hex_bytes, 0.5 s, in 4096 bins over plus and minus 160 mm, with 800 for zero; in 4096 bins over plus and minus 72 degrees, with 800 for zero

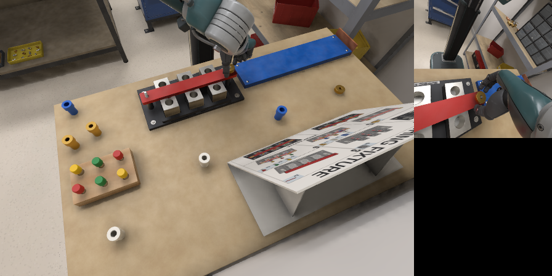R 66 453 466, 1 100 0, 35 0 94, 37, tips 15 21 125, 24 73 125, 6 73 125, -10 40 66, -21 39 60. Base. Camera 1386, 0 89 46, 100 0 0

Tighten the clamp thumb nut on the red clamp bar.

7F57FA7FA7FA7F14859C9800800800800800800800800800800800800800800800800800800
